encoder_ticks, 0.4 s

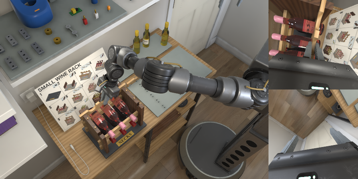R joints 141 54 -141 119 -71 21 -172, 431 -420 291, 0 0 -100, 68 74 0, 110. L joints 112 38 -137 70 -72 6 19, 609 547 217, 7 38 -92, 98 -18 0, 12. Torso joints 875. Base. Camera 135 903 1216, 34 -42 -84, -78 -62 0
3657,2661,440,3404,1242,2286,96,110,3320,2477,484,2841,1234,2114,2259,12,875,0,0,2048

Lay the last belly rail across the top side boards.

3656,2661,440,3403,1242,2286,95,110,3315,2474,483,2853,1234,2094,2275,11,875,0,0,2048
